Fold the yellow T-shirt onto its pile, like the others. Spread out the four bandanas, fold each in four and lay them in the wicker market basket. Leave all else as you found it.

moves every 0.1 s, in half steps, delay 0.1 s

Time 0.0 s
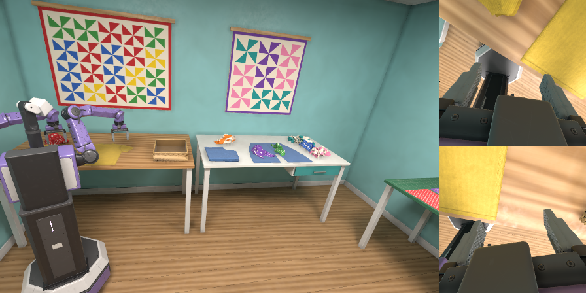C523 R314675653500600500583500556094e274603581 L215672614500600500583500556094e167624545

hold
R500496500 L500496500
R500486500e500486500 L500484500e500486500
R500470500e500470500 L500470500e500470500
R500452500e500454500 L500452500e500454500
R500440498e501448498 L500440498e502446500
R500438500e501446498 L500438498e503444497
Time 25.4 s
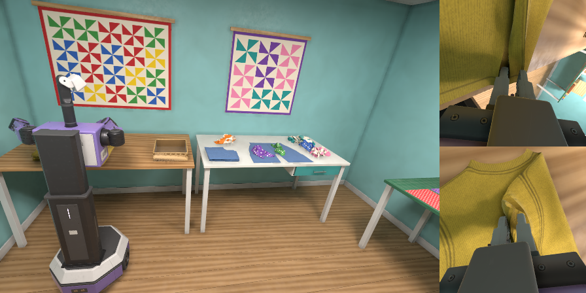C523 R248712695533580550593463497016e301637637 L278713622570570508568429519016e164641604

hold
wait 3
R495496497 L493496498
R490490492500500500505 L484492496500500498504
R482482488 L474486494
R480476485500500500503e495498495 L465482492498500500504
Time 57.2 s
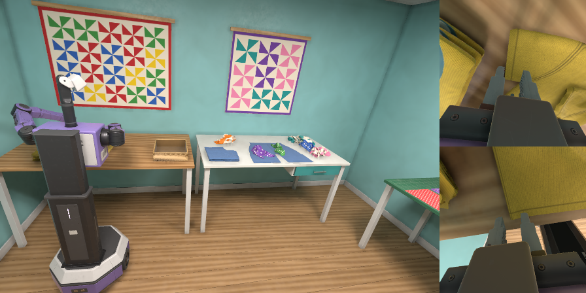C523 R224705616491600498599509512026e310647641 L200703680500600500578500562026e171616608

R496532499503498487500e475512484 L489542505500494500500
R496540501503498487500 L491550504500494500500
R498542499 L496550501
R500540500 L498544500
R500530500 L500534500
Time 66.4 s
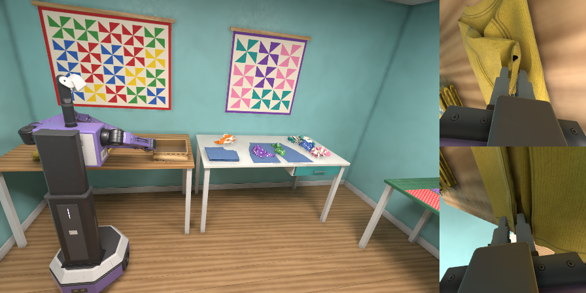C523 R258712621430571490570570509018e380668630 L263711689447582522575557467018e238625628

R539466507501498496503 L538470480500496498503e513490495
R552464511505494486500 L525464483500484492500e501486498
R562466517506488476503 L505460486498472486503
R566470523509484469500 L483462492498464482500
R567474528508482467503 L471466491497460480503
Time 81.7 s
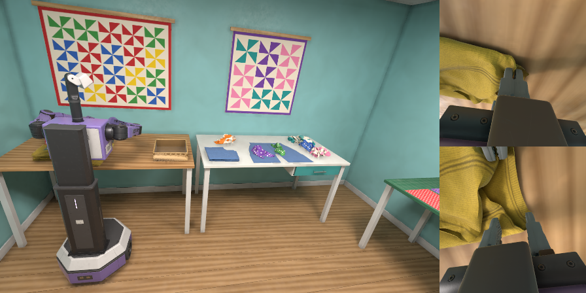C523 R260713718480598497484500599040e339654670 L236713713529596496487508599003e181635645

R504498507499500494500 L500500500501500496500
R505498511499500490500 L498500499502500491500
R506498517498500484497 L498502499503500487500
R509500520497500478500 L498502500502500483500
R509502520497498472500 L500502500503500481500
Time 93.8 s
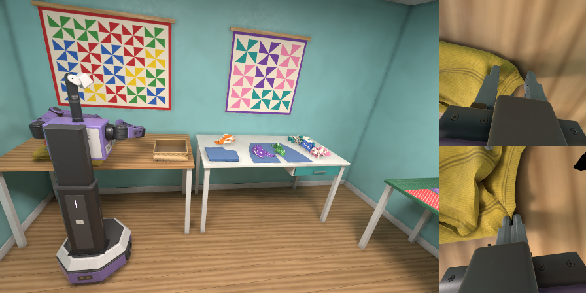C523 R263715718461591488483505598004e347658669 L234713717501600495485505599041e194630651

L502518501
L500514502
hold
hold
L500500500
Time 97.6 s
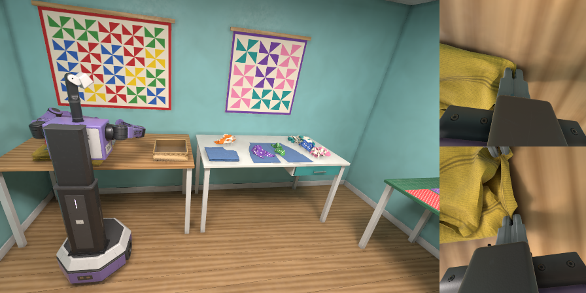C523 R263715718461591488483505598004e347658669 L235717713502600495484505599004e192631650

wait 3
R500494498502500500500 L499498496501500498500
R501484496503502497500 L500488494503500495500
R500470492505502495500 L500472492506500490500
R501458489507502494500 L501456487509500487500
R502446483508502492500e519476503 L502440483510500483500
R504438476510502491500e525472502 L502430477512500482500
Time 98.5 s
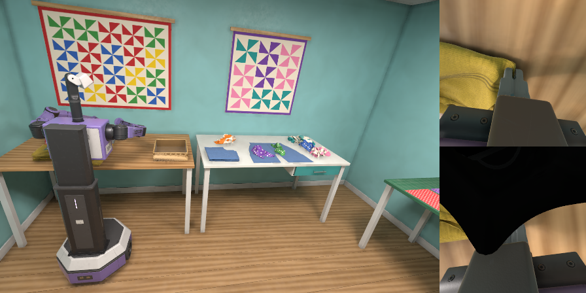C523 R263711717463593491484503599004e349656669 L235713712506600498485503599003e187629648

R504432468513504493500e531472500 L503428470514500482500
R505432464513504495500 L503428464514498484500
R504434460511504495500 L504432460513498486500
R505436455511504495500 L506432457514498488500
R506440451511502495500 L507438453512498491500
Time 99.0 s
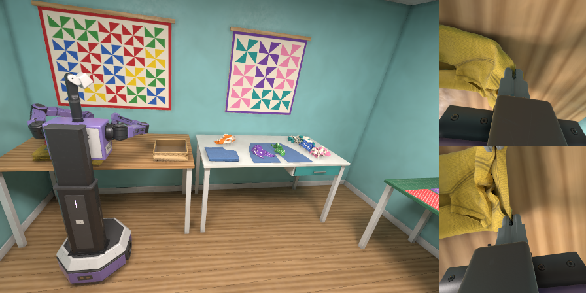C523 R264697711468595501487494599004e355649669 L235698705519598509484494598003e173622638

R508442449512502497495e528466497 L508442449513498493500
R508446442510502498500e526470496 L509446444511498495500
R508452440510504499500e527476493 L508452442510498498500
R508460449e521476495 L508462450508498498500
R506474459506502499500e516484496 L506474459506498499500e483488473
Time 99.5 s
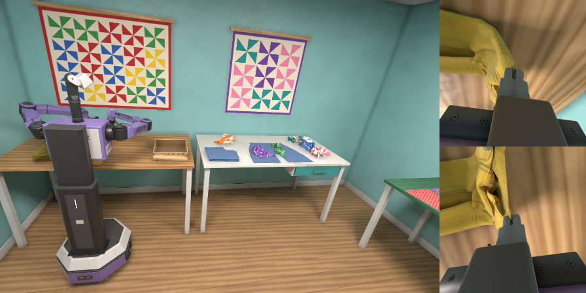C523 R266683698470595511489485598002e363640668 L237684693524595519481485597003e162616626

R504486476 L504486476e490496486
R501492489502500500500 Le497492495
hold
hold
hold
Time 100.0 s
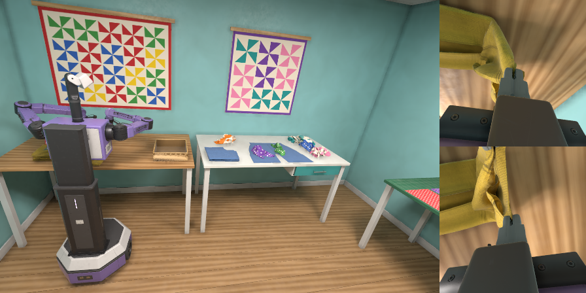C523 R266681693471595513490483598002e364639668 L238681688524595521481483597003e161616623

R500500500
hold
hold
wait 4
B495500500
B484500500
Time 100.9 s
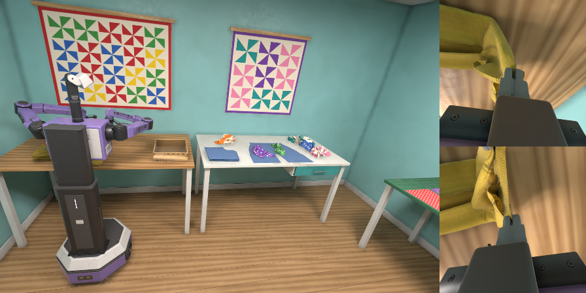C523 R266681693471595513490483598002e364639668 L238681688524595521481483597003e161616624

B469500499
B455500499
B445500499
B439500499
B438500498
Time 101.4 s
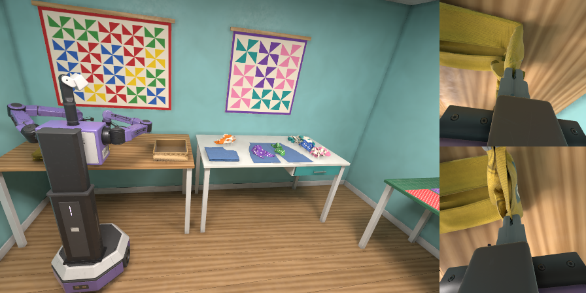C523 R270680670471595513490483598002e368639644 L242681665524595521481483597003e165616601

B441500498
B448500499
B459500499
B473500500
hold
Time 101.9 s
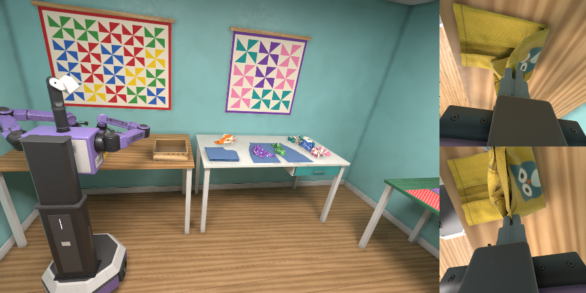C523 R274680646471595514490483598002e371639622 L245681642524595521481483597003e168616579

hold
hold
B499500500
hold
hold
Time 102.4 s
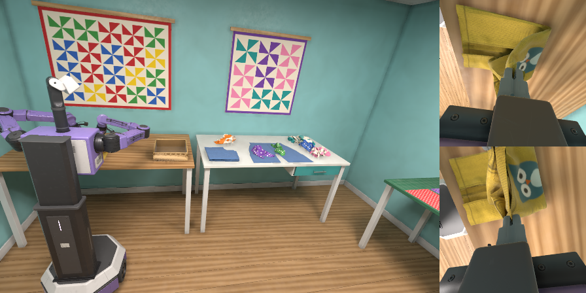C523 R274681646471595513490484598002e371639620 L245682641524595521481484597003e168616577

hold
hold
hold
hold
hold
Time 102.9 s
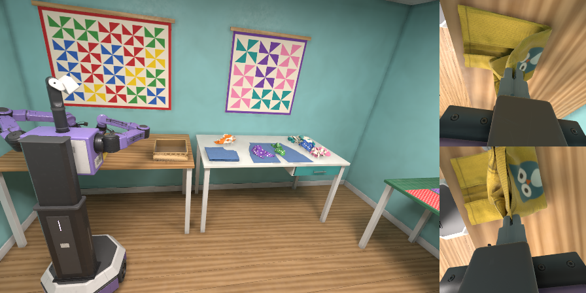C523 R274681646471595513490483598002e371639619 L245681641524595521481483597003e168616576

hold
hold
R499506496502502501500 L499506496502500500500
R499512490506502500500 L499510490506500500500
R499520482511504501500 L499518482511498501500
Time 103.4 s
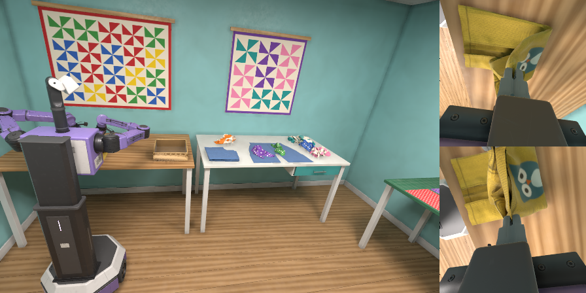C523 R274681645470594515491482598002e372640619 L245682640524594522481482597003e168616576

R500526475513504501500 L500524477513498501500
R499536471515508502500 L499534473515496502500
R500544467519508501500 L498542469519496503500
R501548463519510503500e509526494 L499546465521496503500
R503548462521508503500e509530494 L501546463521496503500
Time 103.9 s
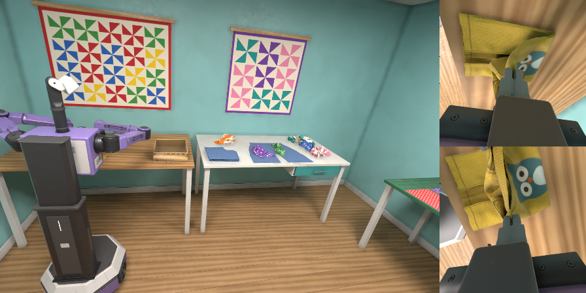C523 R274690639471591528496470595002e374643618 L245690634522591534479470593003e164619572

R503548462521508503500e505532495 L503546462521496503500
R503548462521506503500 L503548464521494503500
R503548462521506503500 L503548464521494503500
R503548462521506503500 L504550466521494503500
R504550466521506503500 L502550468521494503500
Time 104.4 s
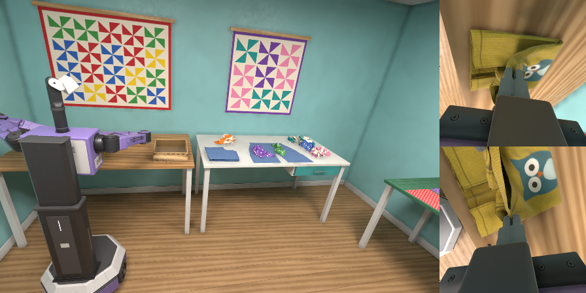C523 R275699631470586542502456590002e374648617 L246699627519586548477456587003e163622571

R503552470521506503500e488544495 L504552474521494503500
R503548479519506501500 L503548481519494501500
R500544484517506502500 L503542487517496502500
R499534490513504503500 L502532491513498501500
R500526492511502501500 L500524494511498501500
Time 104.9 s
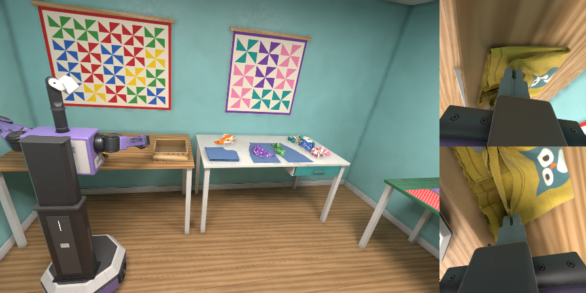C523 R275710626471578555506444583002e372656616 L246710622515578561474444579003e164629574

R501514496 L499514496
hold
hold
hold
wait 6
R500496500500500500514 L500496500500500500512
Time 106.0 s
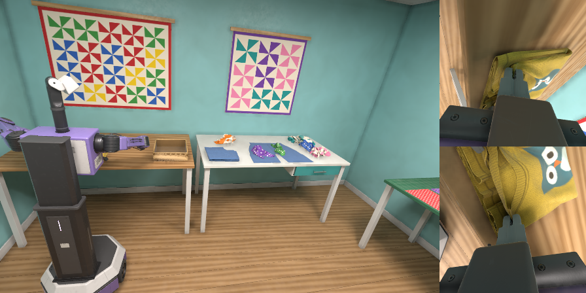C523 R275712625471576558507441580002e371659616 L246712622514576564474441576004e165632576

R500492500 L500492500
R500490500 L500490500
R500492500 L500492500
R500494500
hold
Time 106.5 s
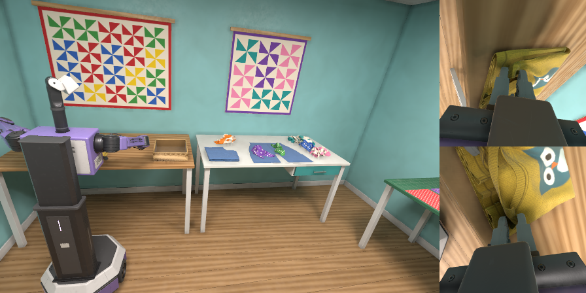C523 R275711625471576558507441581016e371658616 L246711622514576563474441576016e164631575

hold
hold
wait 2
B493500500
B479500500
B466500500
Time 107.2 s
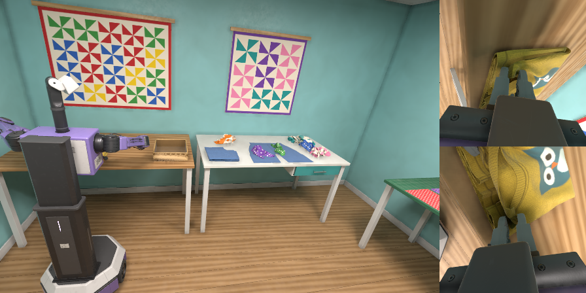C523 R275711623471576558507442581016e371658613 L246711620514576563474442577016e165631572

L502494491 B462500500
B470500501
B485500501
hold
hold
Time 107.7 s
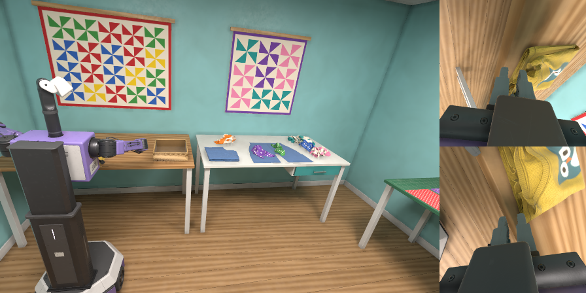C523 R277710609471576558507441580016e373658601 L248710606514576564474441576016e166631560

hold
hold
hold
hold
hold
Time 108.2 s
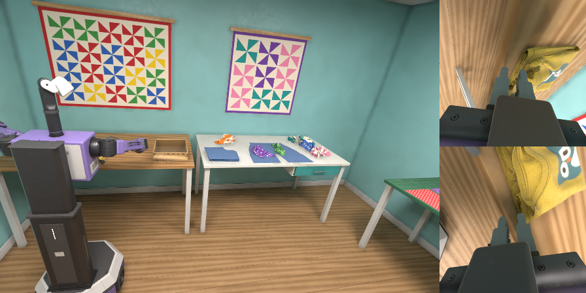C523 R277710610471576558507441580016e373658602 L248711607514576564474441576016e166631560

hold
hold
hold
R499492504498500499500 L501492504498500500500
R501484510496498499496 L500484508496500501496
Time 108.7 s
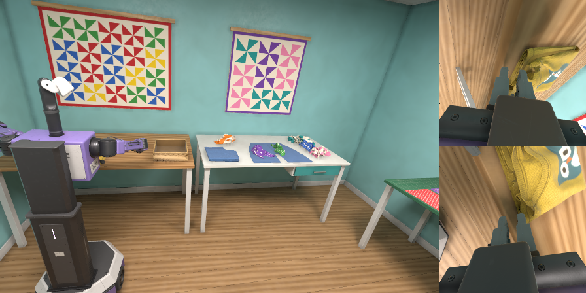C523 R277710610471576558507441581016e373657602 L248710607514576563474441576016e166631560

R498472517493496498500 L500472516494500501500
R500464523493494498494 L497466521490500501497
R496458534488494495500 L496456532486500502500
R498456548484492494500e511462503 L494456543482500502500
R494468559480492493500e509468504 L495466555480502501500
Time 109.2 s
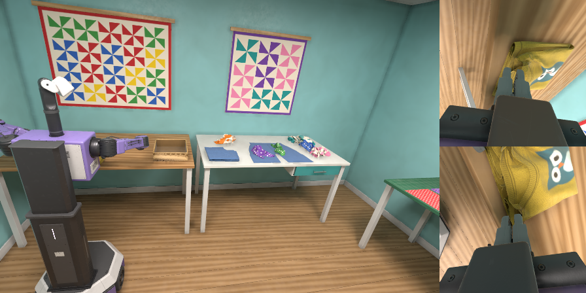C523 R277704615471580552503446584007e374652602 L248704611513580558474446580007e166626559

R492484566478492493500e501480504 L493484564478504502500
R489498571478492493500e489486507 L491498568477504500500
R488506573480494493493e484492508 L489506569477504500492
R488510573480494495500e477502508 L489512569477504500500
R489516569480496495500 L489516569477506500500
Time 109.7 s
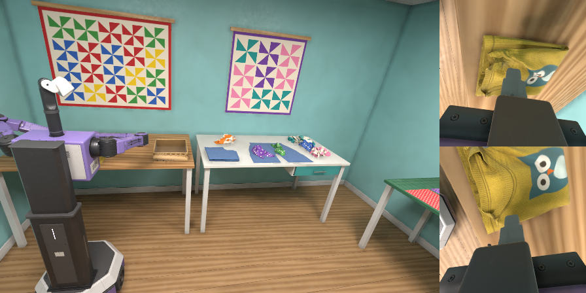C523 R275701630473589537495461592000e373647604 L246701626514589543477460589000e170621563

R490524565478494493500 L488524567477506498500
R492532558478494493500 L489532561477506498500
R494540543480496495500 L490540544481504499500
R496544524487498497500e478524502 L494544526485504500500
R499540511492498500500 L497540511491502498500
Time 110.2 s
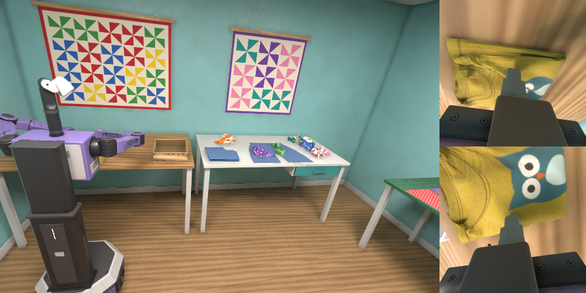C523 R273708643477595521490477597000e366648606 L243708639516595527480476595000e176624571

R501532504 L499530504
R500518502498500500500 L500518502
L500508502500500500500
L500502500
hold
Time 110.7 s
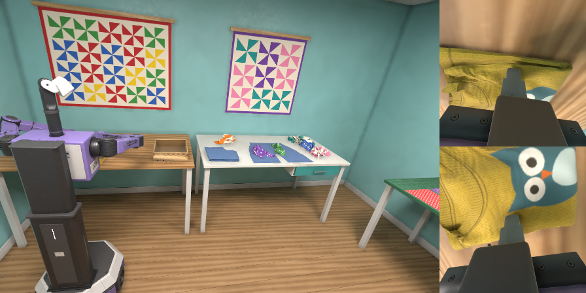C523 R273713644476596518489480597000e364652606 L243713640517596524481479596000e178627573

hold
L500500500
L500502500
R498502500 L500504500
R498504500 L500504500
L500504502
R500504500 L500504502
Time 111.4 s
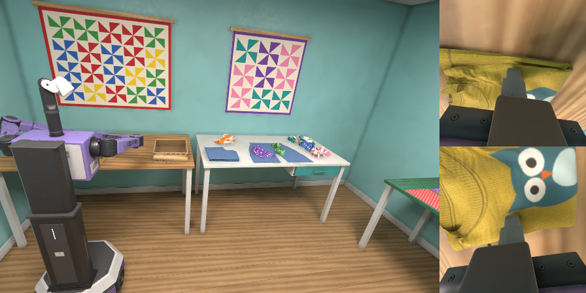C523 R272714644476596518489479597000e364652606 L243714640517596524481479596000e178627573

R500504500
L500504500
R499504502
hold
hold
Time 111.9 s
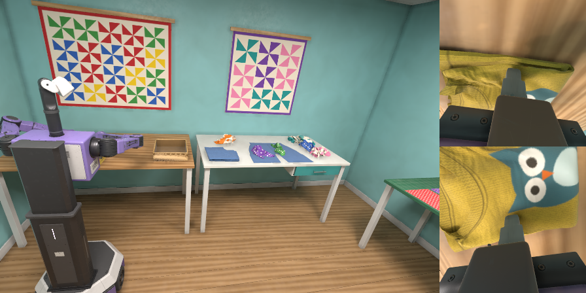C523 R272714644477596518489479597000e364652606 L243714640517596524481479596000e179628574

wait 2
R500502500
R500502494 L502502493
R502502485 L504502483
R504504476 L506504474
R503504472 L505504470
R503506472 L507506469
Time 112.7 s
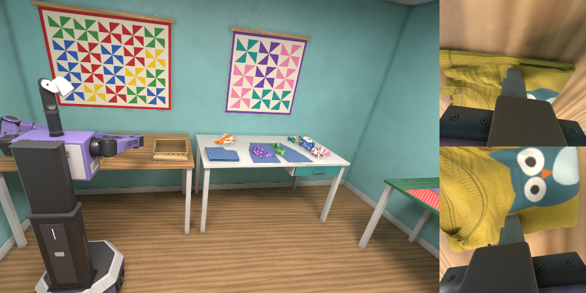C523 R273715642477596518490479597000e365652606 L244715638517596524481479596000e178627573

R503506472 L507506469
R504506474 L507506469
R504508474 L507508469
R503508472 L507508469
R503508472 L504508468
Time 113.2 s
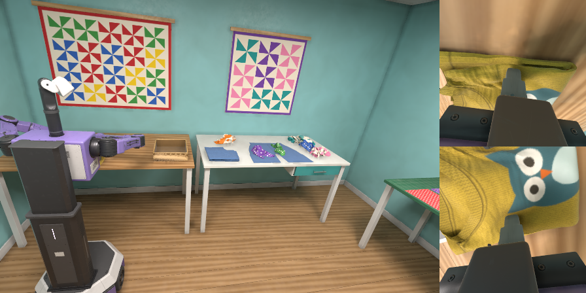C523 R273715636476595518490479597000e367652605 L245715631517595525481479596000e176627571

R503508472 L504508468
R503510472 L504510468
R505510472 L506510467
R505510472 L506510467
R503510479 L504510476
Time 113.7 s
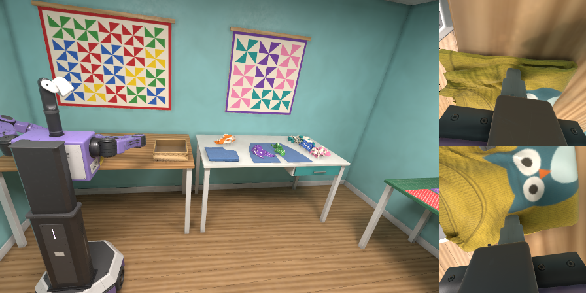C523 R274715631476595519490479597000e369651605 L246715625517595525481478596000e174626569

hold
L500510494
hold
hold
hold
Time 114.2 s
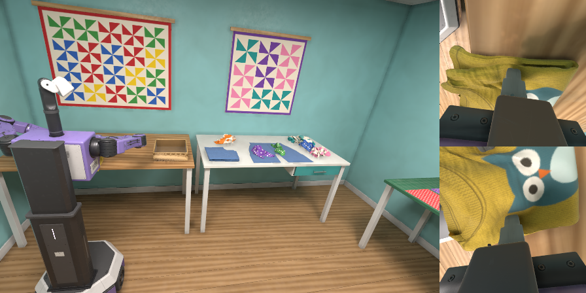C523 R274715628476595519489478597000e369651605 L247715622517595525481478596000e174626568

hold
hold
hold
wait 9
R501502498500498500510 L500502500500500500510
R502492500502496501500 L500492500
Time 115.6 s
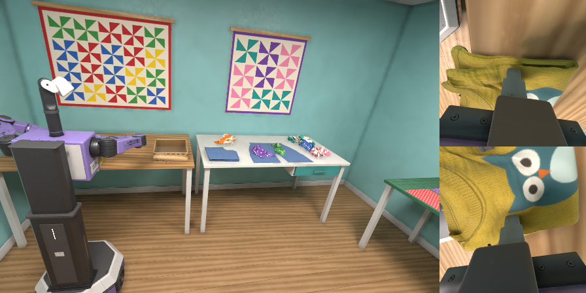C523 R274715628476595519489479597000e369651605 L247715622517595525481478596000e174626568

R502478501505494503500 L499478502504502499500
R501464504507492504511e516492496 L499464504508502500511
R501446506512488505500 L500446506514502498500
R503436505516486506513 L500436508518502499513
R505432511523490509500 L501432512525502500500
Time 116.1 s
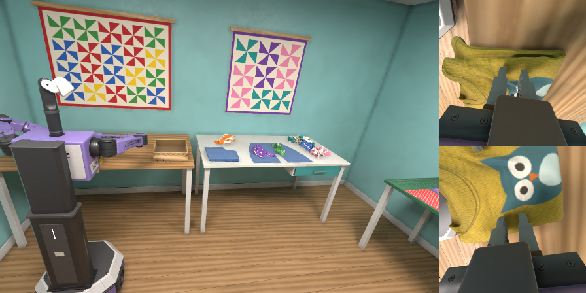C523 R275708629473594522484473595033e372649604 L247708622518594530481473594032e172623566

R502434516529494509513e525484492 L501434518532502502513
R502438522534498510500 L500436523534502504500
R500442525535498510509 L501440527536502503509
R500448525532498511500 L501448527532502504500
R499458521527498508504 L501458527528502503504
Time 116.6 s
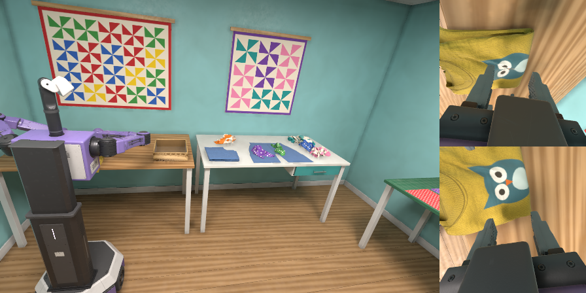C523 R275694633465584542483451585056e378645602 L247694627517584551484451586055e169618561

R501468518520500507500 L500470523521500503500
R499478513516500504500 L500478516517500502500
R500488508
R499494504504500501500 L501494504
hold
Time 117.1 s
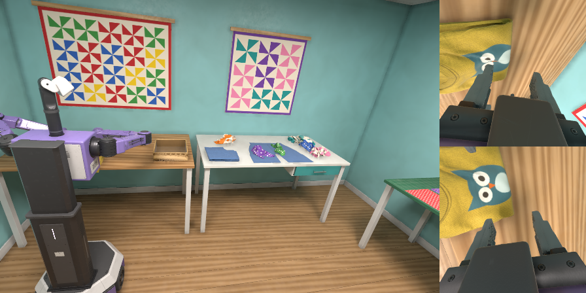C523 R275688636462577552485440578060e380643601 L247688631516577562485440578059e169617559

R500500500
hold
B499500500
B492500500
B479500500
B463500500
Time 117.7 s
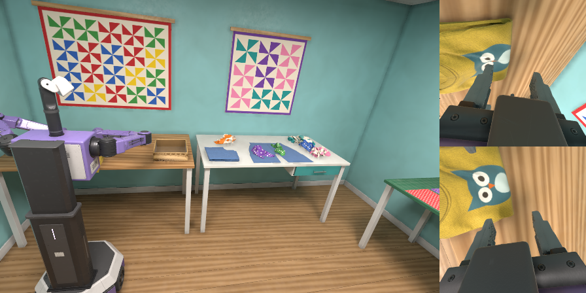C523 R275688636462576552485439578060e380643600 L247688630516577562485440578059e169617559

B450500500
L501494489 B441500499
B438500499
B441500499
B448500500
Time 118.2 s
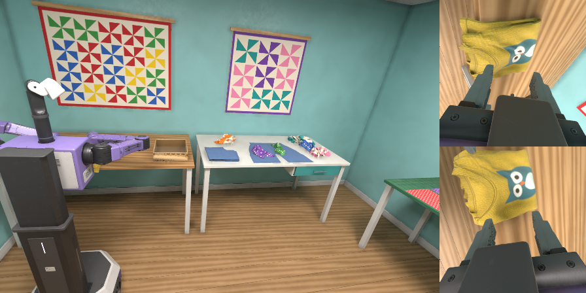C523 R279688610462576552485439578060e384643575 L251688604516577562485439578059e173617534

B458500500
B472500500
B487500500
hold
hold
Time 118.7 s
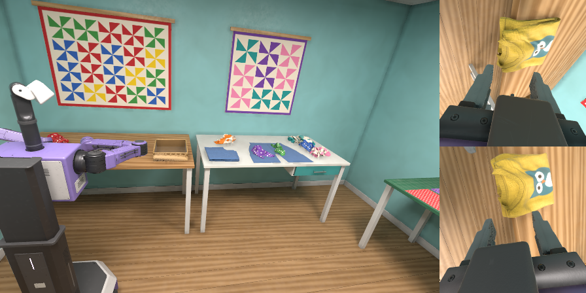C523 R282687590462576553485439578060e387643556 L254687585516576563485439578059e175617515

hold
hold
hold
R500502500 L500502500
R500516502e500514500 L499514502e500514500
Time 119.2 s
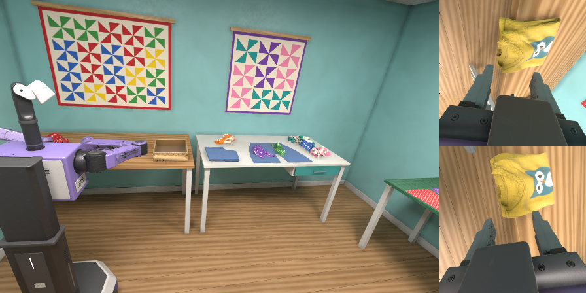C523 R282688591462576552485439578060e387643557 L254688586516577562485439578059e175617515

R500530502e500530500 L500530502e500530500
R500546498e500546500 L500546498e500546500
R500558500e500552500 L500558498e501554504
R500556500e500550500 L500556500e500550502
R500554500e500550500 L500554500e500550502
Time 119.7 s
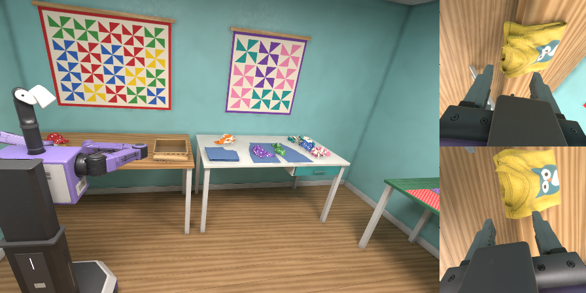C523 R282696592462576552485439578060e387652557 L253696586516577562485439578059e175626516

R500548500e500548500 L500550500e500548500
R500548500e500548500 L500550498e500548500
R500548500e500548500 L500548500e500548500
R500548500e500548500 L500548500e500548500
R500548500e500548500 L500546500e500548500
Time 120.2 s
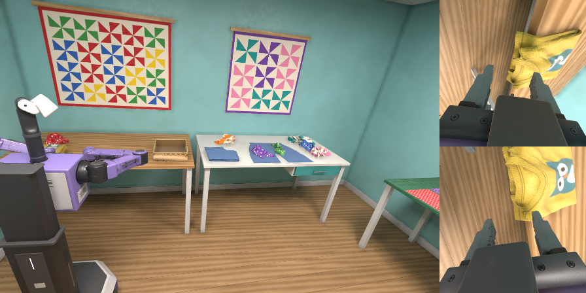C523 R282708592462576552485439578060e387663557 L253708586516577562485439578059e175636516

R500546500e500546500 L500546500e500546500
R500544500e500546500 L500546500e500546500
R500540500e500546500 L500542500e500546498
R500530500e500540500 L500532500e499540496
Le499526496
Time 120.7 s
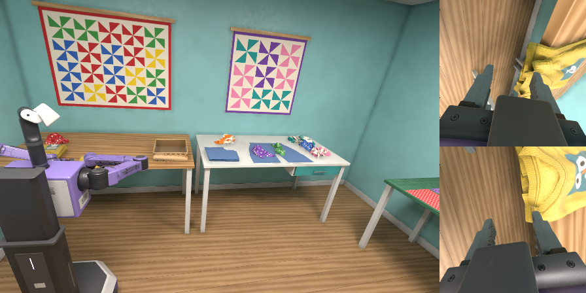C523 R282717592462576552485439578060e387671557 L253717586516577562485440578059e175645516

hold
hold
hold
R500504500
hold
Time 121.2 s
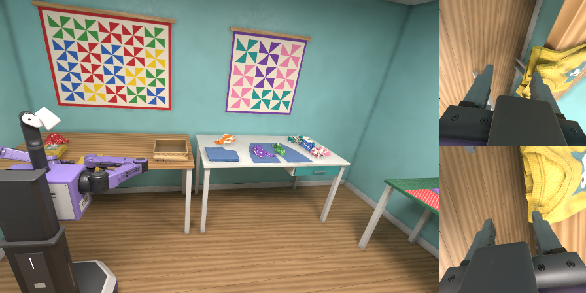C523 R282718592462576552485439578060e387674557 L253719586516577562485440578059e175648515

R500502500502500500503 L500500500502500500503
R500502500504500501500 L500502500506500500500
R500502502511500501509 L500504502511500503507
R501506504517500504500 L501506504517500504500
R501506506526500506519 L501506506524500506509
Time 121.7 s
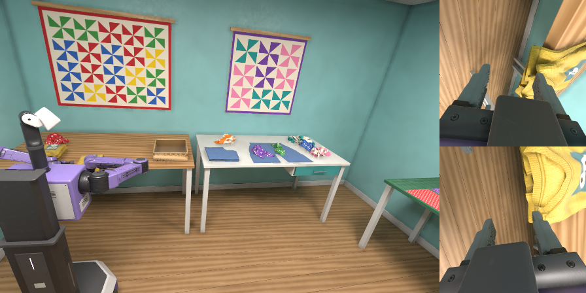C523 R282719592461574555485436576060e387675557 L253719587515574566486436576069e175648515

R500508508533500506500 L502508508533500506500
R499508513539500507509 L501506512539500507509
R498506515541500508500 L502504514543500508500
R498504517544500510506e503542489 L499502519545500507506
R497502521544500510500e501542489 L498500523543500508500
